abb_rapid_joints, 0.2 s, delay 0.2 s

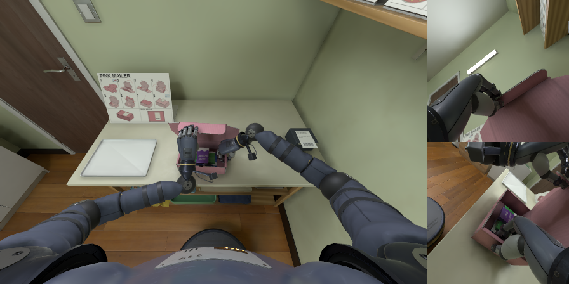R joints 42 30 -57 87 77 -65 -50, 493 -60 833, 0 1 -100, 3 100 1, 4, tips 15 36 125, 21 55 125, 4 55 125, -12 54 122, -27 53 109. L joints 27 31 -74 104 -89 -73 109, 537 76 1005, 99 -5 -14, -14 1 -99, 0, tips 15 -41 124, 21 -53 125, 4 -54 125, -12 -54 121, -26 -55 109. Torso joints 745. Base. Head 0 52. Camera 123 0 1449, 62 0 -79, 0 -100 0
T_ROB_R: MoveAbsJ [42.2,29.7,-57.5,86.9,77.4,-64.8,-49.5], vmax, fine, tool0;
T_ROB_R: g_MoveTo 3.9;
T_ROB_R: Set_thumb [15.2,36.2,124.8];
T_ROB_R: Set_index [21.2,55.0,125.5];
T_ROB_R: Set_middle [3.9,55.1,125.0];
T_ROB_R: Set_ring [-12.2,54.0,121.6];
T_ROB_R: Set_little [-26.7,53.1,109.0];
T_ROB_L: MoveAbsJ [27.3,31.4,-74.4,103.5,-88.5,-72.8,109.3], vmax, fine, tool0;
T_ROB_L: g_MoveTo 0.0;
T_ROB_L: Set_thumb [15.5,-40.9,124.1];
T_ROB_L: Set_index [21.0,-53.1,125.3];
T_ROB_L: Set_middle [3.7,-53.8,125.1];
T_ROB_L: Set_ring [-12.2,-54.0,120.8];
T_ROB_L: Set_little [-26.0,-55.0,108.5];
Set_torso [744.8];
Set_base [0.0,0.0,0.0];
Set_head [-0.1,52.0];

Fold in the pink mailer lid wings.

T_ROB_R: MoveAbsJ [42.0,29.6,-57.6,86.5,77.4,-64.6,-49.8], vmax, fine, tool0;
T_ROB_R: g_MoveTo 0.0;
T_ROB_R: Set_thumb [16.3,66.1,111.8];
T_ROB_R: Set_index [20.0,40.1,119.2];
T_ROB_R: Set_middle [4.3,51.3,123.8];
T_ROB_R: Set_ring [-11.5,48.7,119.2];
T_ROB_R: Set_little [-25.0,50.9,108.1];
T_ROB_L: MoveAbsJ [26.1,29.5,-75.4,97.7,-91.6,-74.6,113.5], vmax, fine, tool0;
T_ROB_L: g_MoveTo 4.8;
T_ROB_L: Set_thumb [15.4,-36.8,124.5];
T_ROB_L: Set_index [21.7,-56.9,126.0];
T_ROB_L: Set_middle [3.5,-58.4,125.6];
T_ROB_L: Set_ring [-12.3,-58.6,121.2];
T_ROB_L: Set_little [-26.4,-61.1,108.9];
Set_base [-0.1,0.0,0.0];
Set_head [-0.2,51.9];
